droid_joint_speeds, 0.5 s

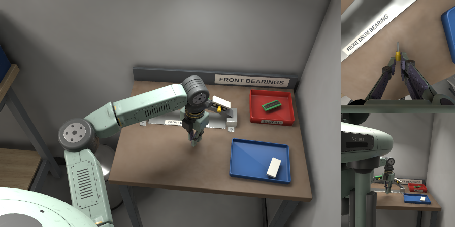R joints -56 102 85 95 78 93 -30, 749 62 896, 0 0 -100, -19 -98 0, 12. Torso joints 619. Camera 156 -233 1837, 53 35 -77, 51 -86 -4

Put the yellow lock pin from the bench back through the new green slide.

[0.14, 0.14, -0.02, -0.36, -0.13, 0.12, -0.42, 1.00, 0.000]
